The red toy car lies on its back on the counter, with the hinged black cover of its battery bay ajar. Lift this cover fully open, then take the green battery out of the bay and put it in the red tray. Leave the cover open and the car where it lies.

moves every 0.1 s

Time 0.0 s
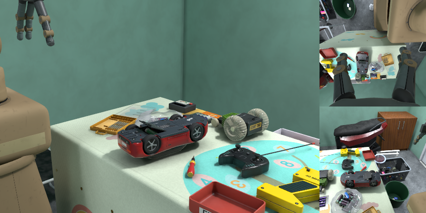C518 R435525442500600500433500574106t500437622i510562623m490562623e390474469

R502500500
R505503501500495499500t500506500i500494500m500494500
R510507501500487498500t500512500i500489500m500489500
R520515501499483497500t500508501i500497501m500497501
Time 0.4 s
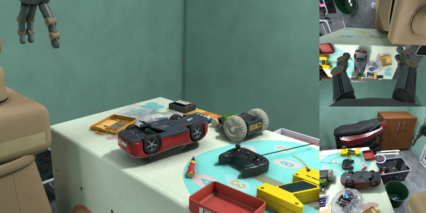C518 R438527442502600500424502565095t500445623i510554624m490554624e390474469

R531524501499482496500t500508502i500494501m500494501
R536529502500481496500t500498499i500499499m500499499
R536530502500481496500t500500499
R533530502499481495500t500500499i500498499m500498499
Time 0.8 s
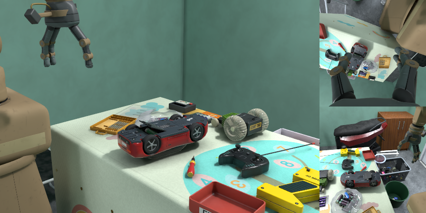C518 R452539443507600501409506541092t500446623i510553623m490553623e399475465

R531529502499481495500t500503500i500498500m500498500
R528528502500481495500t500515502i500488502m500488502
R527528501500481495500t500501500i500499500m500499500
R524528501499481496500t500504500i500496500m500496500
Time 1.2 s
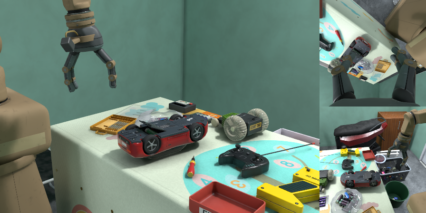C518 R464552444513599504402512514079t500453624i510547624m490547624e409478461

R522528501499482496500t500494498i500504499m500504499
R520527501500482495500
R518526501500481495500
R515526501499481495500
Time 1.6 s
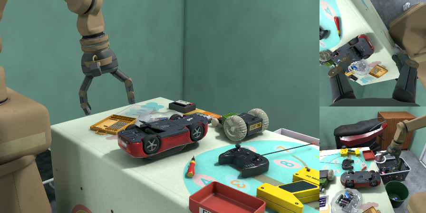C518 R472564444517598507403518486086t500449622i510550624m490550624e418483458

R513525501499481496500
R510525501499481496500
R508525501499482496500
R506520501500482496500
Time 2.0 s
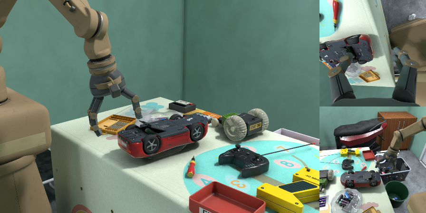C518 R476574445520597512412523459087t500449622i510550623m490550623e424488455

R504512500500481496500
R501506500499486497500
hold
R501501501500499499500
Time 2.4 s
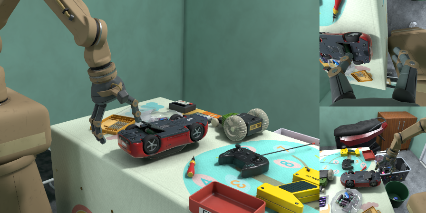C518 R476577445521597514420525445087t500449622i510550623m490550623e426490454

hold
hold
hold
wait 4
R504510504505500494500
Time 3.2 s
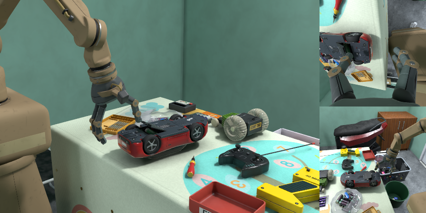C518 R477577445522597515420526445087t500449622i510550623m490550623e426490454

R508521507509499488500
R509524506509500486500
R510522506508501487500
R510515506505500492500
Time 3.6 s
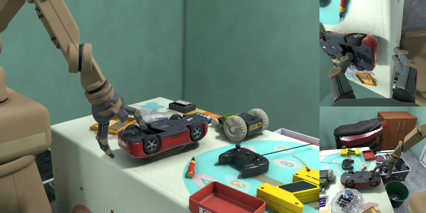C518 R480586448538588527427547450087t500449622i510550623m490550623e429495449

R510507506
R508498506499500502500
R506491504497500505500
R506486504494500508500
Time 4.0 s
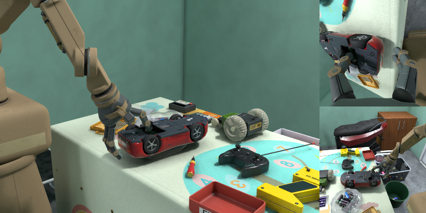C518 R484586450537589527427546449087t500449622i510550623m490550623e430496450

R507483506492500512500
R510483507491500513500
R511485506491500513500
R512487507492500512500
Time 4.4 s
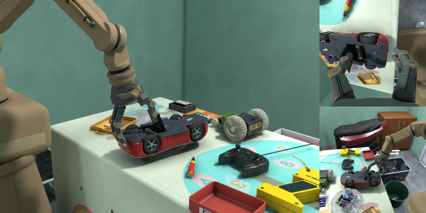C518 R487579453520597515421525445087t500449622i510550623m490550623e432495457

R513490508493501510500
R513493508495500507500
R512495507496500505500
R511497507498500503500
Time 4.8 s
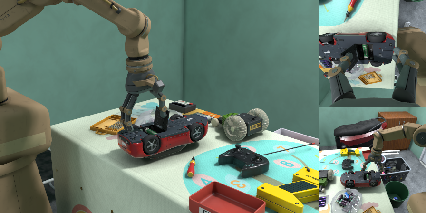C518 R492575456509599506418511444087t500449622i510550623m490550623e438501461

R510500507499500502500
R508502505
R505502504
R499499501499500500500
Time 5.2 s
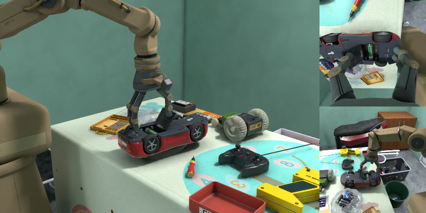C518 R495576458507600505418509444086t500449622i510550623m490550623e440505462

R492498498499500502500
R487502498498500504500
R484507499497500505500
R487511501497500504500
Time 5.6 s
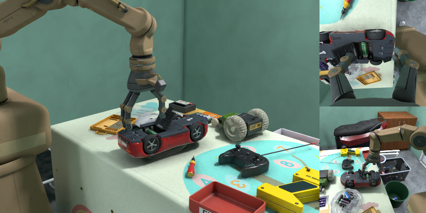C518 R490577457502600502418503444086t500449622i510550623m490550623e439503463

R491513502498500503500
R495509502
R499503501
hold
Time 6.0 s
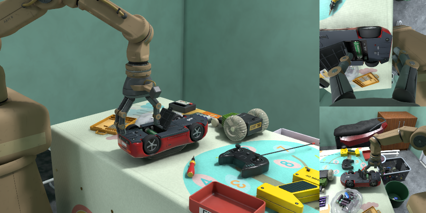C518 R487580458500600500417500443086t500449622i510550623m490550623e439503464

hold
R500505500
R500509500
R500509500
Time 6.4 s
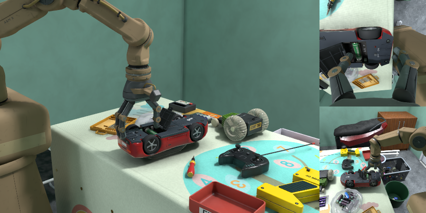C518 R487583458500600500418500443086t500449622i510550623m490550623e439503463

R500508500
R501507500
R501505500
hold
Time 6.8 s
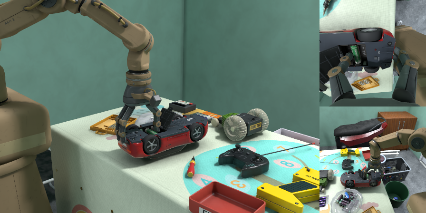C518 R487585458499600500417500444086t500449622i510550623m490550623e440505463

R500501501
hold
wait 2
Rt500508500i500495500m500495500
Rt500514500i500490500m500490500
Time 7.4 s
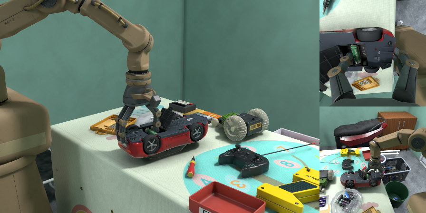C518 R487585458500600500417500444083t500451622i510549623m490549623e440505463

Rt500502500i500498500m500498500
Rt500507501i500496501m500496501
Rt500508501i500495501m500495501
Rt500510501i500493501m500493501
Rt500510501i500492501m500492501
Rt500511501i500491501m500491501
Rt500512501
Rt500513500i500490500m500490500
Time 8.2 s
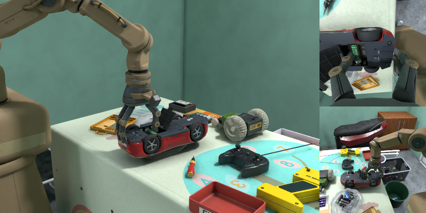C518 R487585458500600501418500443079t500454622i510547623m490547623e440505463

Rt500514500i500489501m500489501
Rt500516500i500488501m500488501
hold
R501501500500500500500t500517500i500486501m500486501
R500501500500500499500t500518499
R500500500501500499500t500519499i500485500m500485500
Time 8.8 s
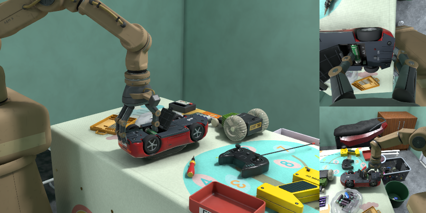C518 R487585458502600501418502443078t500454622i510547624m490547624e440504463

R500500500501500498500t500521499i500484500m500484500
R500500500501500498500
R500500500501500498500i500485500m500485500
hold
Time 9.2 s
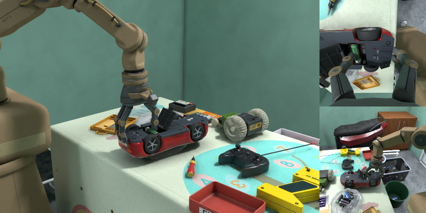C518 R487584458505600504418507443076t500455622i510546624m490546624e438502462

Rt500519499
Rt500513500i500490500m500490500
R501500500500500500500t500508500i500494500m500494500
Rt500504500i500497500m500497500
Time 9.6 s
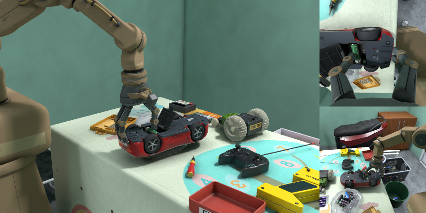C518 R487584457507600504418508444076t500456622i510546623m490546623e438501462

hold
Rt500504501
R501501501
hold
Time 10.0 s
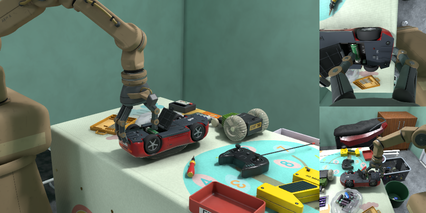C518 R487584458506600504418507444077t500455622i510546623m490546623e438501462

hold
Rt500507500i500496500m500496500
Rt500507500i500495500m500495500
R500501500499500501500t500508500i500494501m500494501
